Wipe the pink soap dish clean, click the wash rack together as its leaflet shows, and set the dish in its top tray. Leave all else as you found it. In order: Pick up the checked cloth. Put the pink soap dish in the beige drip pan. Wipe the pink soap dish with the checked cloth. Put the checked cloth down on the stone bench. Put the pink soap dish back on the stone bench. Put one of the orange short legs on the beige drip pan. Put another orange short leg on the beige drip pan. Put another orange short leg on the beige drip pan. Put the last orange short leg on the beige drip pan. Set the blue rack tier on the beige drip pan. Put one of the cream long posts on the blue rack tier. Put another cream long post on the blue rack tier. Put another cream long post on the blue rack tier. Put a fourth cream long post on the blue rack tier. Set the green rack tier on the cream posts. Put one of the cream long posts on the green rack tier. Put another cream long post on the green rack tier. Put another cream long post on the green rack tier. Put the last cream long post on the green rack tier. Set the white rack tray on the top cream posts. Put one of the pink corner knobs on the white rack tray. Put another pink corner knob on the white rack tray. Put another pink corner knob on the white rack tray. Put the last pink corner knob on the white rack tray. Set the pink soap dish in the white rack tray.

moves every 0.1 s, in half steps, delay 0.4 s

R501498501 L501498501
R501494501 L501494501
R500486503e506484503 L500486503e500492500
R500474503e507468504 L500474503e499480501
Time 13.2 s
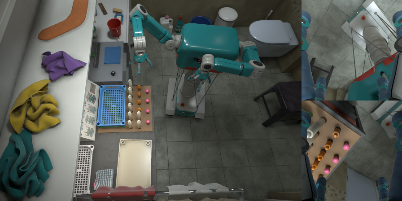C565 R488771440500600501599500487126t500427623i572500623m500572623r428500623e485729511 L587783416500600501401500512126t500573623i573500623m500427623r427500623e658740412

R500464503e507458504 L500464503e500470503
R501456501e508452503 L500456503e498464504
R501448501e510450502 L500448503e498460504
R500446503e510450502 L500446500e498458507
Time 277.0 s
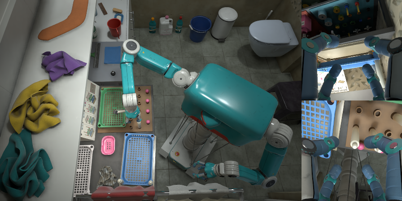C565 R479774350502600495558503581050t500468623i531500623m500532623r468500623e479710424 L574800274436577501540534415050t500532623i532500623m500468623r468500623e669796267

R483526558502508502500
R491514533502504502500
hold
hold
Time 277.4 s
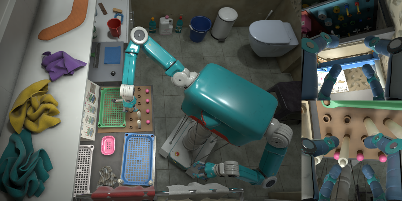C565 R473784371500600499565501576050t500468623i531500623m500532623r468500623e490699435 L574800275436577501540534415050t500532623i532500623m500468623r468500623e669796267

hold
R502516498t500508500i492500500m500492500r507500500
R502538498t500512500i488500500m500489500r511500500
R502560498t500512500i488500500m500489500r511500500
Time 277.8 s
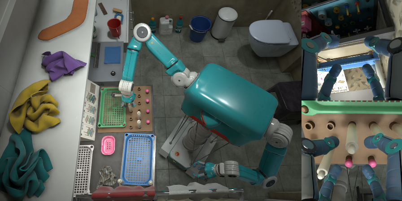C565 R471788379499600500568500573050t500468623i531500623m500532623r468500623e493696437 L574800274436577501540534415050t500532623i532500623m500468623r468500623e669796267

R500570500t500512500i488500500m500488500r511500500
R500560500t500505500i495500500m500490500r510500500
R500540500t500505500i494500500m500495500r505500500
R502518500t500501500i496500500m500499500r505500500
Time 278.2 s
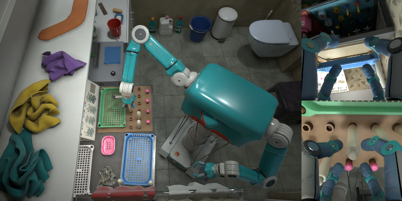C565 R471793379499600500568500574034t500477623i524500623m500525623r475500623e491698436 L574799274436577501540534415050t500532623i532500623m500468623r468500623e669796267

Rt500505498i493500497m500494497r504500498
Rt500509495i487500493m500487493r510500494
R500500500t500512493i482500490m500482490r515500491
Ri483500491m500483491
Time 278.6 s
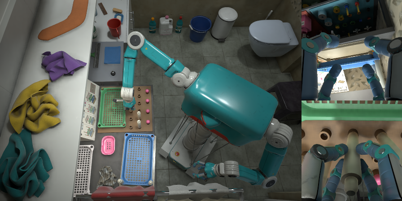C565 R472805379500600500568500574019t500484624i517500624m500517624r484500623e486706434 L574800274436577501540534415050t500532623i532500623m500468623r468500623e669796267

Ri484500491r514500493
Rt500510495
hold
R500492500
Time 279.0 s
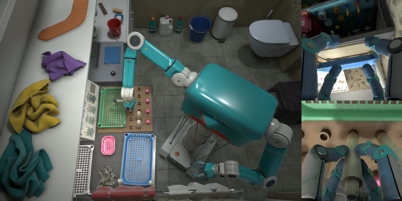C565 R472806379499600500568500574016t500486622i515500623m500516623r485500622e485706433 L574800274436577501540534415050t500532623i532500623m500468623r468500623e669796267

R500468500
R501442494
R501430466
R499430435
R498436419
R496444413
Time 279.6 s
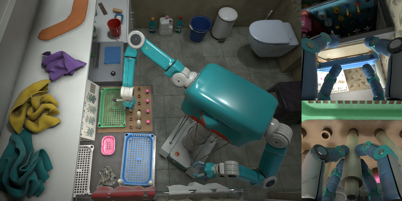C565 R471801379499600500568500574017t500486623i515500623m500516623r485500622e486705434 L574800274436577501540534415050t500532623i532500623m500468623r468500623e669796267

R497458407e452552442
R498474401
R497486396498500500500
R497494398
